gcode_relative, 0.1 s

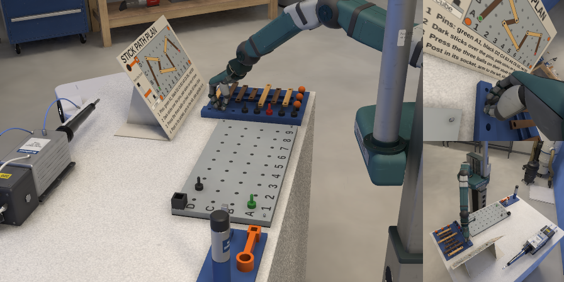R 563 550 940, 0 0 -100, 69 72 0, 14, tips 15 33 124, 24 60 125, 6 63 126. Base. Camera -1160 471 1774, 87 6 -49, 5 -100 -4

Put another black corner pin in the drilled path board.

G91 G1 X0.0 Y0.0 Z1.0 A0.0 B0.0 C0.0 S0.0
